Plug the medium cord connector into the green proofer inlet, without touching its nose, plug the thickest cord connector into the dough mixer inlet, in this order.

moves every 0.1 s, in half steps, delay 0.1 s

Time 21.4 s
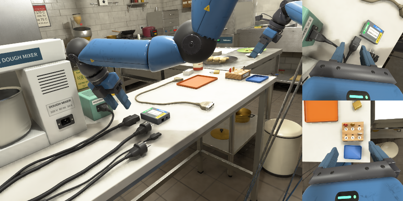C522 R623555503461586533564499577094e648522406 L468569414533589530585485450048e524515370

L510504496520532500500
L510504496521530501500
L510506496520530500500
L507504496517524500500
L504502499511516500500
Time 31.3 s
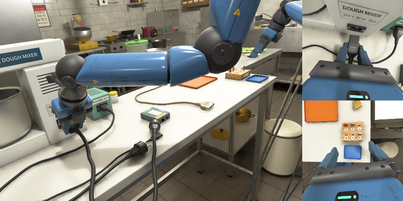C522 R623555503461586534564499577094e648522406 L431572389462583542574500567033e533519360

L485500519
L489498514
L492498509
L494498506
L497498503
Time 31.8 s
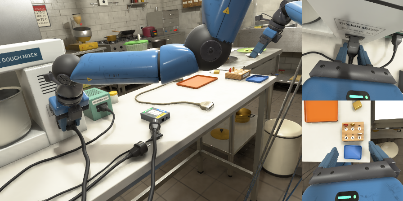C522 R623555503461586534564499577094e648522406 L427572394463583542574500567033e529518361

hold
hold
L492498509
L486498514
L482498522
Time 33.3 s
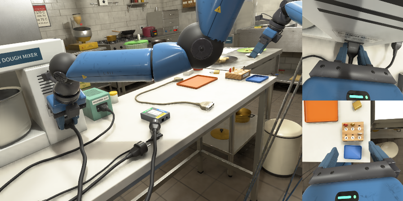C522 R622555503461586534564499577094e648522406 L425572397463584541574500567033e525517363

hold
hold
hold
L510498496501502501520
hold
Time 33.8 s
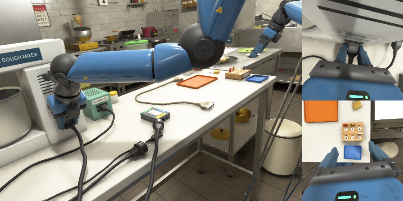C522 R622555503461586533564499577094e648522406 L425572397462583541574500567033e526517362

hold
L510498493500500500500
hold
L501498499
L500498500
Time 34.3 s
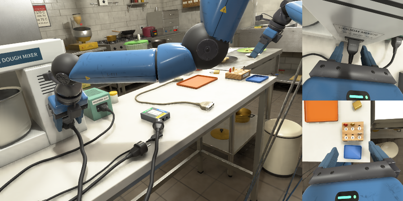C522 R623555503461586534564499577094e649522406 L426571395462583542574500567053e527517362

L504488496
L513474487
L525458477
L540446467500500500522
L559444457
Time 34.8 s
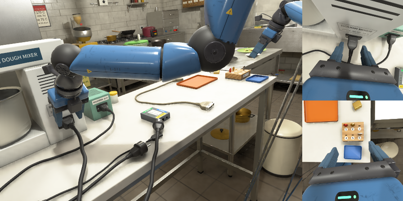C522 R622555503461586533564499577094e648522406 L430564392462583542574500567053e531519361

L569448455
L560460461
L545472471
L522486485
hold
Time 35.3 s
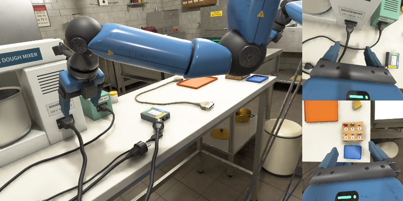C522 R623555503461586534564499577094e649522406 L445553381462583542574501567075e545522358

L500500500
hold
hold
hold
hold
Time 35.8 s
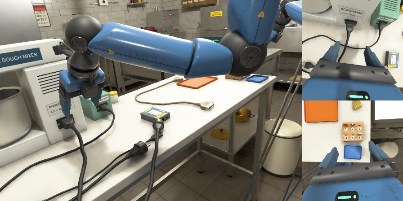C522 R623555503461586534564499577094e648522406 L445553381462583542574500567075e545522358

hold
hold
hold
hold
hold
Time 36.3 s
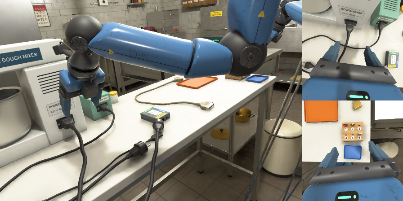C522 R623555503461586533564499577094e648522406 L445553381462583542574500567075e545522358

done
